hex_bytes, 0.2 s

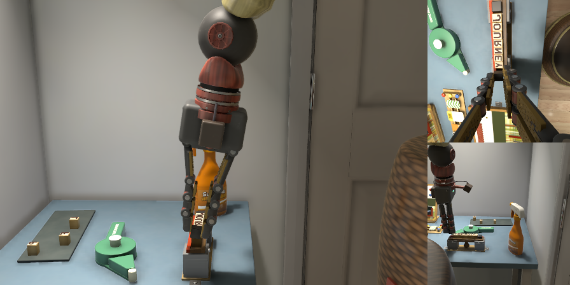R -26 284 661, -16 99 1, 99 16 -4, 15. Base. Camera 381, 0 24 97, 100 1 0

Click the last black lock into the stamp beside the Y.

7FC815867800800800FF1800800800
